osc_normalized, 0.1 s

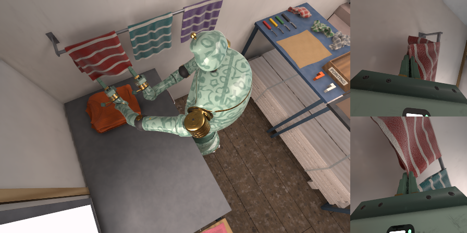R 546 -59 1078, 73 -38 57, -51 26 82, 3. L 701 71 1069, 73 -38 58, -51 27 82, 3. Base. Camera 79 521 1996, 10 -36 -93, -96 -29 1

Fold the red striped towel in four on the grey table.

[0.000, 0.000, 0.000, 0.000, 0.000, 0.000, 0.98, 0.000, 0.000, 0.000, 0.000, 0.000, 0.000, 0.99, -0.005, 0.001, 0.001]
